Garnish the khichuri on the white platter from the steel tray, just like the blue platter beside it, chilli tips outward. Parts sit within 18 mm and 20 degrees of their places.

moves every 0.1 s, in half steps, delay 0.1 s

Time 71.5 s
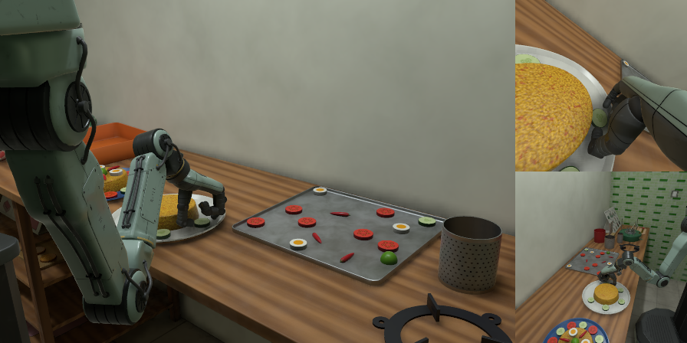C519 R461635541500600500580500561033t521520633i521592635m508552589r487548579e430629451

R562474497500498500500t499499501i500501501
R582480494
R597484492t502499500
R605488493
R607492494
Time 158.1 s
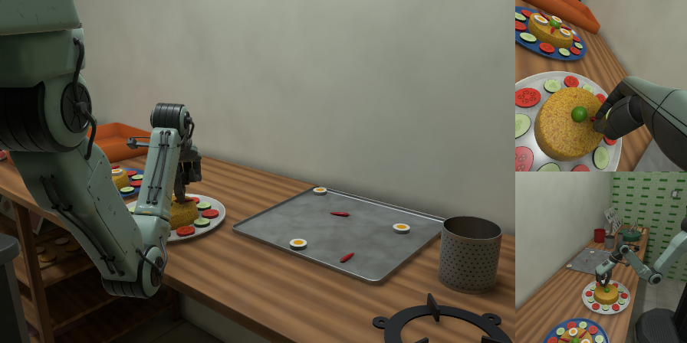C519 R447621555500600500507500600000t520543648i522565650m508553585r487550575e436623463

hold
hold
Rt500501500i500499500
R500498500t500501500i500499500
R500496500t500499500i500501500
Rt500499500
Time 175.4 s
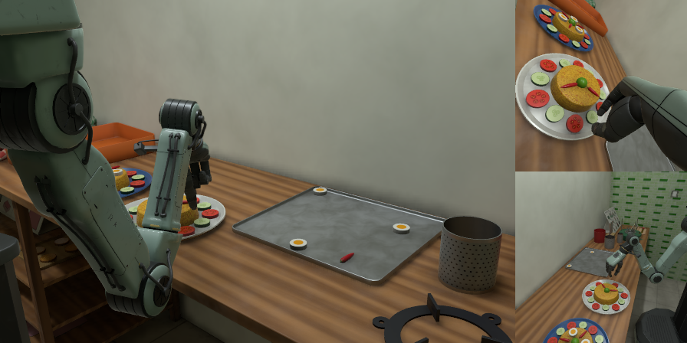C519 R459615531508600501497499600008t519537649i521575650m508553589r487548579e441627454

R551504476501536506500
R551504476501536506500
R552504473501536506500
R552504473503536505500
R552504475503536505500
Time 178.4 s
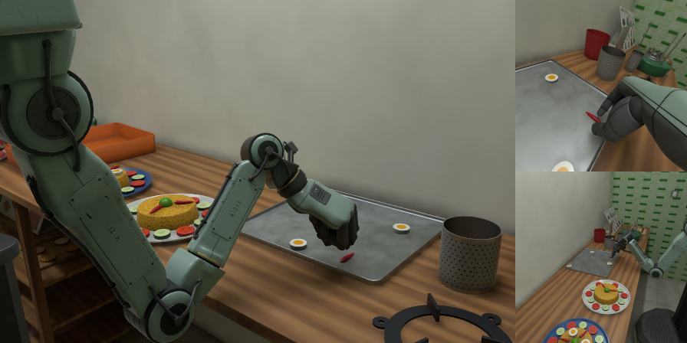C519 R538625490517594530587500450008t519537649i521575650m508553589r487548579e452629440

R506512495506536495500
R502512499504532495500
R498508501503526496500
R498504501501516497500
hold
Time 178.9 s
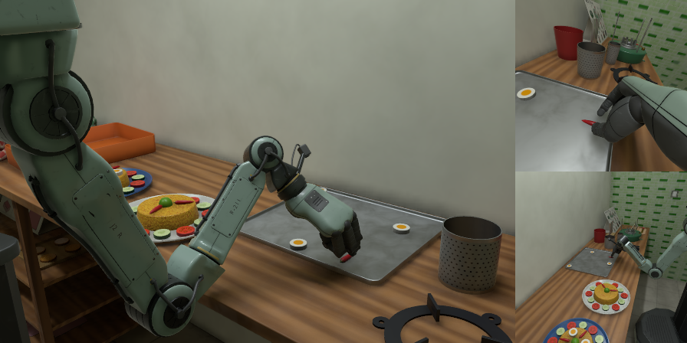C519 R541628489530591527567500426008t519537649i521575650m508553589r487548579e452628443

hold
R500502500i500498500
R504514503t500504500i501495500
R507526505500502500500t500505500i501494500
R506522503i501494500
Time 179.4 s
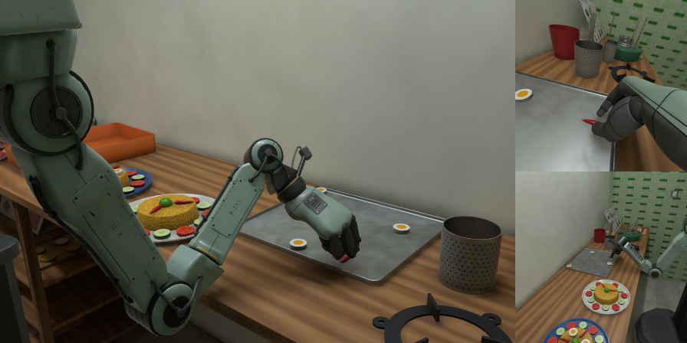C519 R541629489531591526565500424006t520538649i521573651m508553589r487548579e452628443

R502512504t500504500i501494500
R500506500t500504500i501494500
Rt500504500i501494499
Rt499505500i500496499
Rt500503499i500496499m500500499r500500499
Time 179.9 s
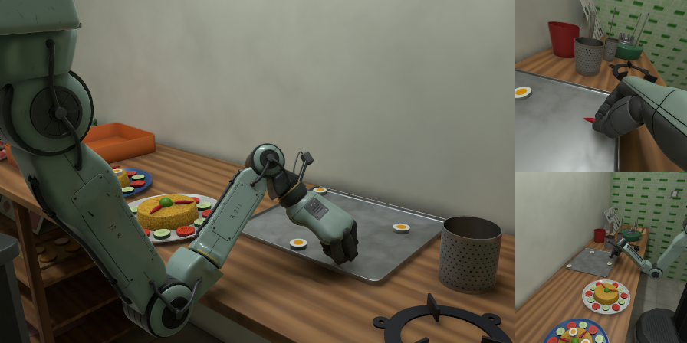C519 R542632489531591526564500423000t520543649i523565651m508553589r487548579e451628443

Rm500500497r500500498
R500502500m500500496r500500497
R500498500m500500496r500500497
R500492500
R500486500
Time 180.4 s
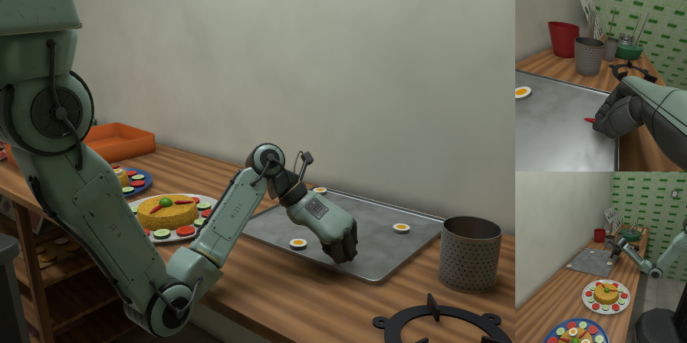C519 R542632489531591526564500423000t520543649i522564651m508553585r487548576e451628443

R500482500r500501499
R500488500
hold
R500498500
hold
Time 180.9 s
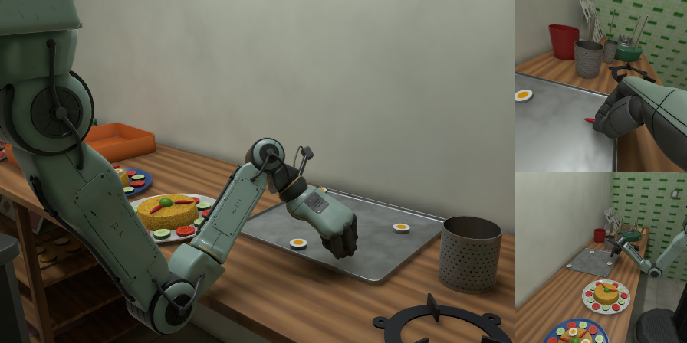C519 R542629489531591526564500423000t520543649i522564651m508553584r487549575e452628444

hold
hold
R496496502500494500500
R491490505500486500500
R478486514500480500500
R463486524500476500500
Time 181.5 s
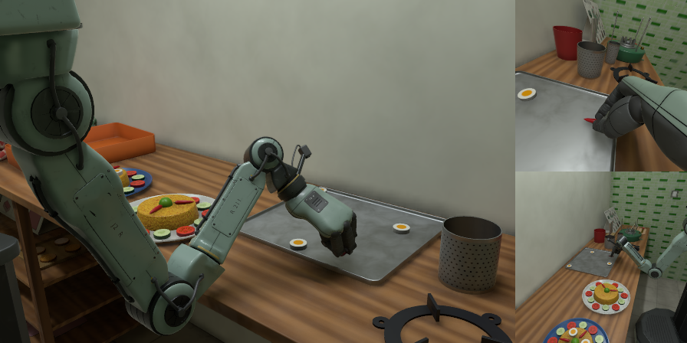C519 R541628490530591528568500427000t520543649i522564651m508553584r487549575e452628443

R446486535500474500500
R433484544500474500500
R423484551500474500500
R418486554498474501500
R416486555498474501500
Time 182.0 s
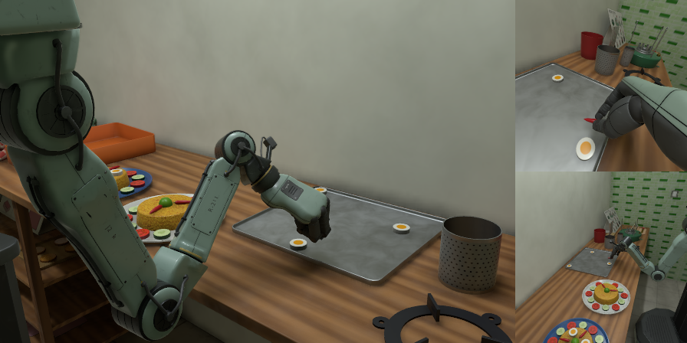C519 R525624501523591534584499445000t520543649i522564651m508553584r487549575e445630443

R416484555500472500500
R416484555500472500500
R414486556498474501500
R415486557499474503500
R415486557499472503500
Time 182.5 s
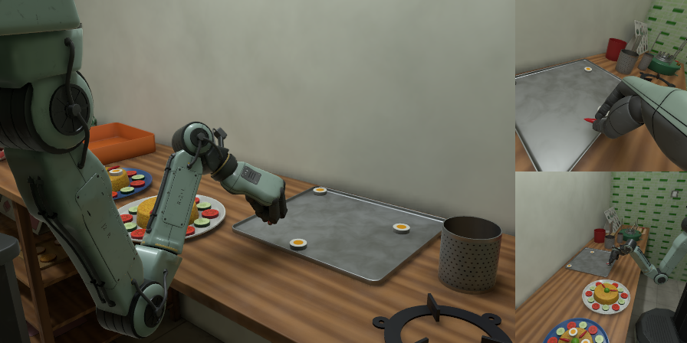C519 R501620516515592537595498468000t520543649i522564651m508553584r487549575e438630445

R417486557498474501500
R417486557498474501500
R417488557496472502500
R415488557496472502500
R415488557496474502500
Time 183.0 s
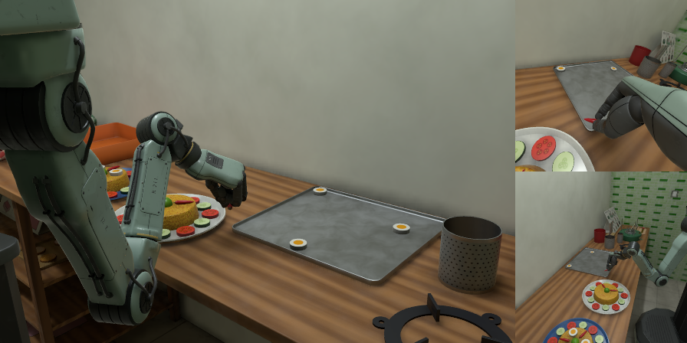C519 R477616531505593537600497492000t520543649i522564651m508553584r487549575e432629452

R415490557496474502500
R416492559496474502500
R416494559496472502500
R418496556496472502500
R424498553496474502500
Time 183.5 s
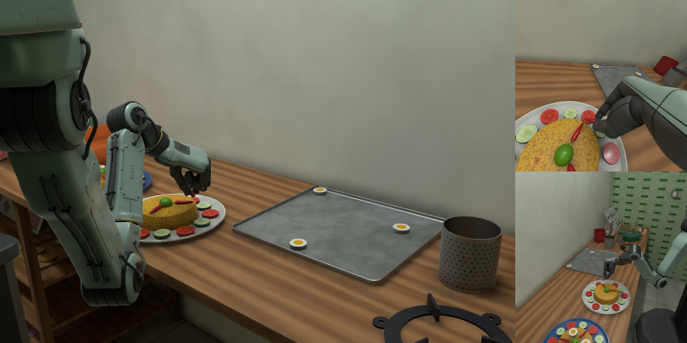C519 R453614547496594533598498518000t520543649i522564651m508553584r487549575e425625461

R430502547496474500500
R439506543496474500500
R450514535496478502500
R462520526498484501500
R479526515498492501500
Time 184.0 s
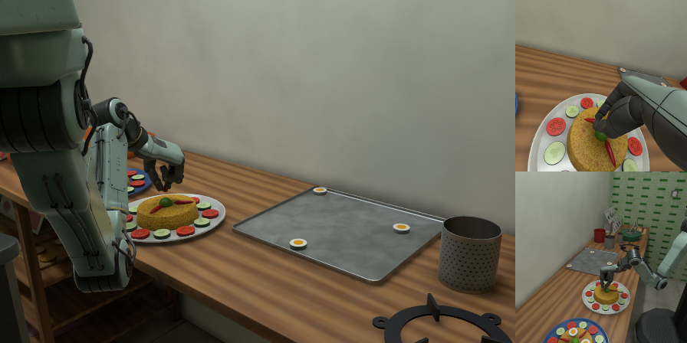C519 R434615560489596526592500540000t520543649i522564651m508553584r487549575e420621467

R492528506
R498522501
R500512500
R500504500
R502502499
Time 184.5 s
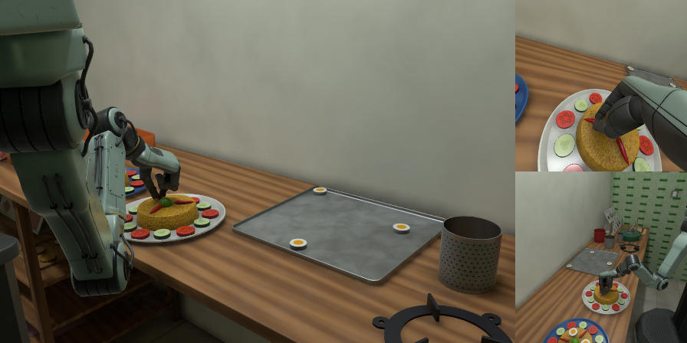C519 R431621562488596525590500543000t520543649i522564651m508553584r487549575e420623465

hold
hold
R500498500i500498499
Rt500501500i500499500
R500496500t500499500i500501500
hold
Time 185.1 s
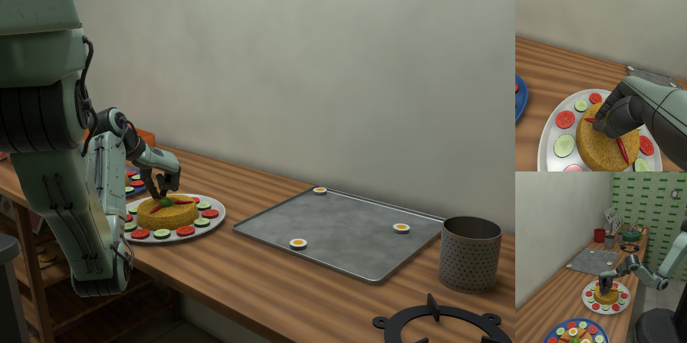C519 R431621562488596525590500543000t520543649i522565651m508553584r487549575e420623465

R500498500t500498500i500501500
Ri499506501
Rt500498499i499508500
Rt500494500i498514500m500500502r500500501
Ri498515501m500500503r500499503
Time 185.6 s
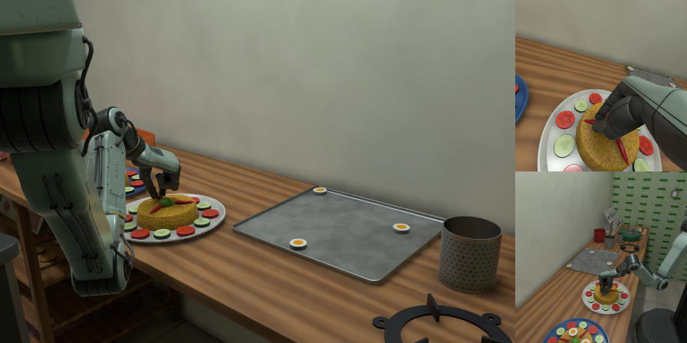C519 R431621562488596525590500543000t520541649i522565651m508553584r487549575e420622465

Rt500496500i499508500r500499504
Rt500499500m500500502
R500496500t500501500i500498499m500500502r500500502
R500492500
R500488500
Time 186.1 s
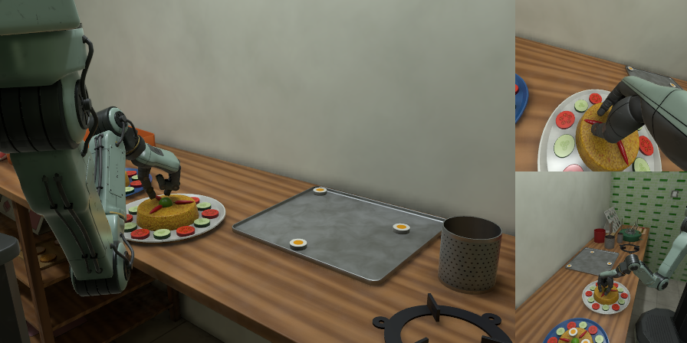C519 R431621562488596525590500543010t519535649i521576651m508553588r487548579e420622465

R500488500t500501500m500500501
R500492500
hold
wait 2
Rt500497501i500504501
Rt500485502i499518502
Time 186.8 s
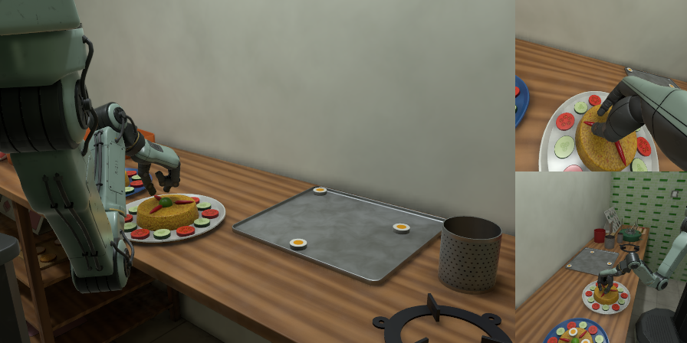C519 R431618562488596525590500543008t519537649i521575650m508553590r487548579e419622467

Rt499468502i498535501
Rt500459499i499541498
Rt501467498
Rt501479496i501517496
hold
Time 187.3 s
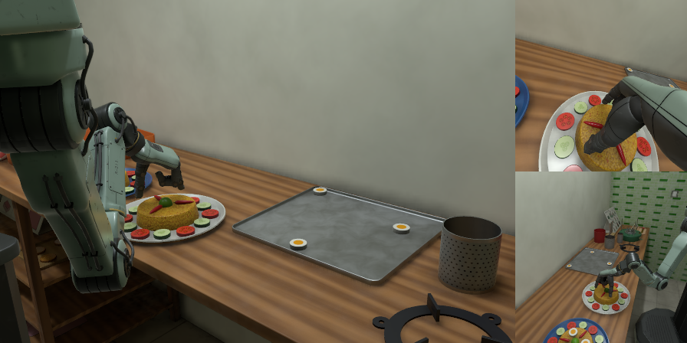C519 R431618562488596525590500543070t519497650i519619650m508553590r487548579e419622467

hold
hold
R500490500499498498500t500503501i500498500
R504482498t500509501i500495501
R521478493497498499500t500512501i500493500
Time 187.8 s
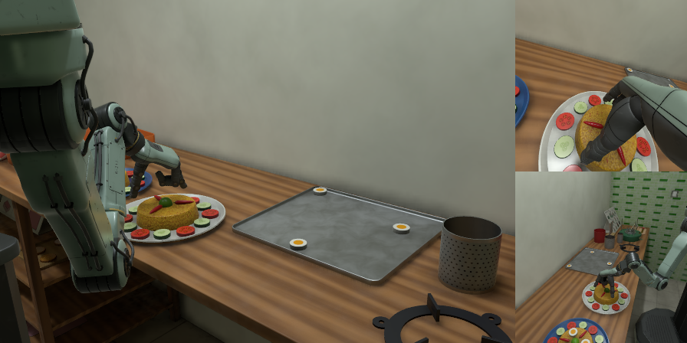C519 R431618562488596525590500544080t520488648i520621650m508553590r487548579e419621467

R545478490495498498500t500512500i500494499
R569484485495498498500t500511500i500495499
R587492480496498497500t500511500i500494499
R599500474496500497500t500510498i499492500
R605504473495500498500t500511491i499490496
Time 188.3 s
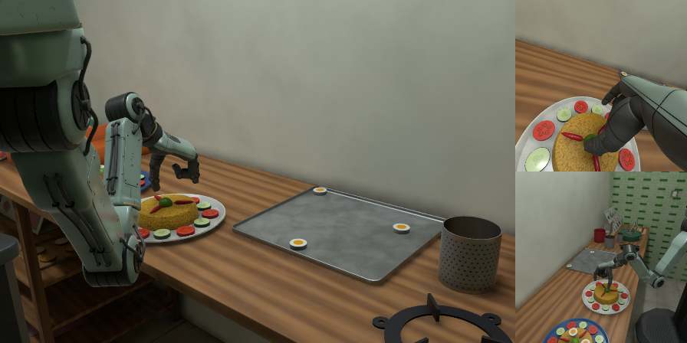C519 R446613558489597521589500546056t520506649i520609650m508553590r487548579e426620469

R605506473496498497500t501511484i500489490
R606508474496498497500t502509482i502490485
R605510473495498496500t501504490i502491484
R605510473495498496500t501504495i501497492
R603512474496500497500t500502498i500498497
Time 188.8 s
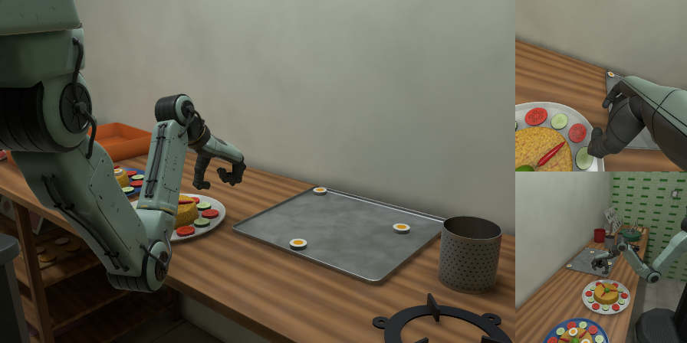C519 R475615551491598517588500547031t522522630i521592635m508553590r487548579e439621465

R603512474496500497500t501504498i500499502m500500499
R606512474495498496500t500499499i500499498m500499500
R606512474495498496500t499499502i500499499
R605512473t500501501i501497498m500500498r500500498
R603512474496500497500t500499500i500500499m500501500r500500501
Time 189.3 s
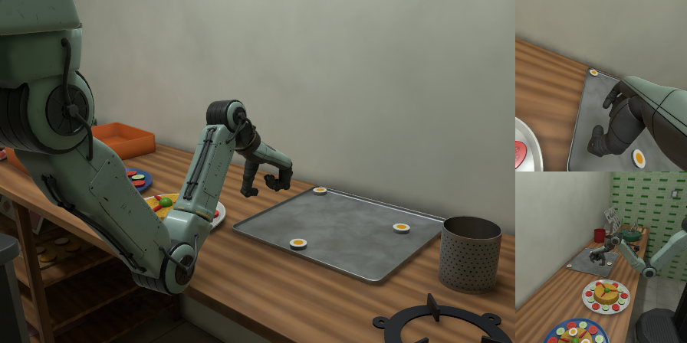C519 R504619543493599512587501549028t522524629i522589631m508552590r487548579e452620462

R603514474495498496500t500500499i500500499r500500501
R603514474497498495500t500500499m500500501
R603514474498500496500
R604514475496500497500
R604514475495498496500
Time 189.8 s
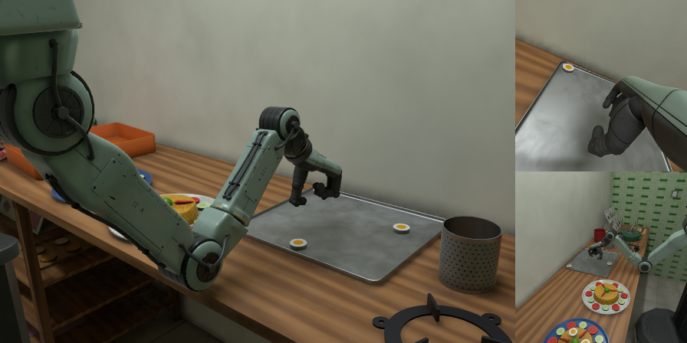C519 R533622536494599509586501550027t522524629i522589630m508553589r487548580e466616460

R603514474497498495500
R603516474497500495500
R602518475495500496500
R600516475495498496500
R595516478497498495500
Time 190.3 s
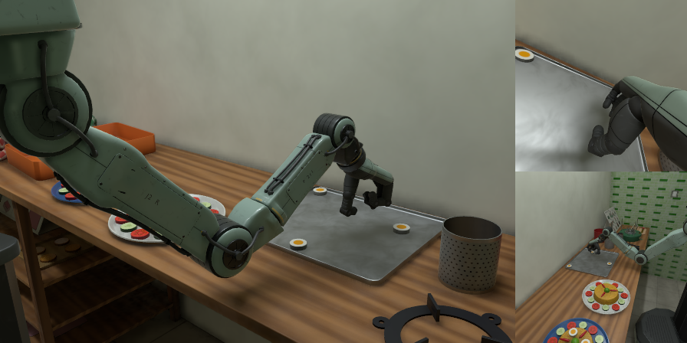C519 R562627528496600504586501552027t522525628i522589630m508553589r487549580e480608458

R578518482497498495500
R561518487
R535516493498500496500
R513514500498500496500
R502508504498500496500
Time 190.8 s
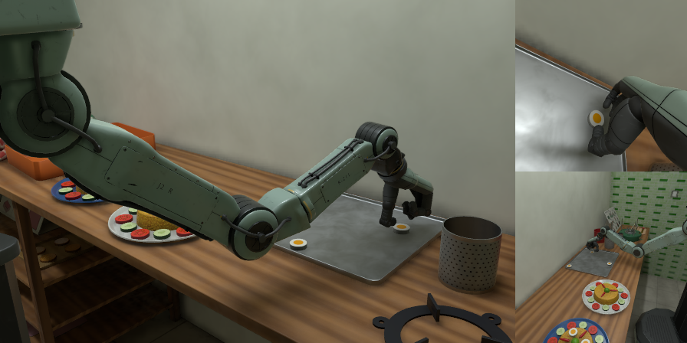C519 R582632523498600501585501553027t522525628i522589630m508553589r487549580e490600458

hold
R498500501
hold
R500502500
R500514500502500499500
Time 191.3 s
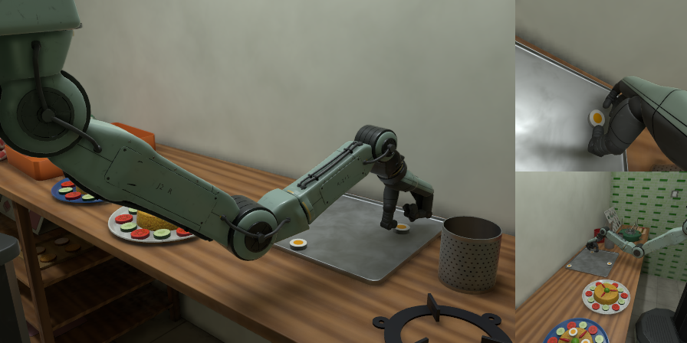C519 R582633523500600500585500553027t522525628i522589630m508553589r487549580e490600458

R498526501
R498522501501500497500
R500512500
R500506500
hold
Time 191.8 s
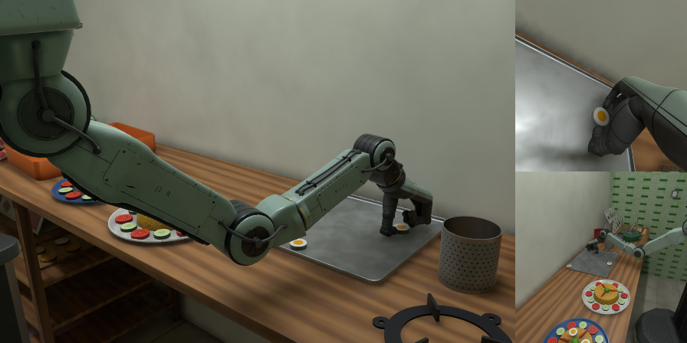C519 R582637523501600501585498553027t522525628i522589630m508553589r487549580e488602457

hold
Rt500503500i500497500
Rt501505500i501495500
hold
Rt500503500i500496500
Rt500499500i500500501
